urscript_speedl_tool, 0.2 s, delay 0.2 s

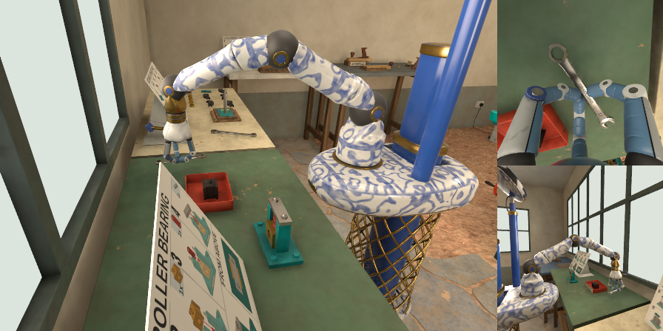R -221 463 915, -3 100 6, 60 -3 80, 7, tips 0 -8 133, 17 10 134, -7 2 133. Base. Camera 508, 1 46 89, 100 -2 0

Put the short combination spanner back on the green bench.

speedl(in_tool([-0.004, -0.004, 0.051, 0.00, 0.00, 0.00]), a=5)
rq_move(255)
set_thumb([0.000, 0.000, 0.000])
set_index([0.000, 0.000, 0.000])
set_middle([0.000, 0.000, 0.000])
set_base([0.000, 0.000, 0.00])
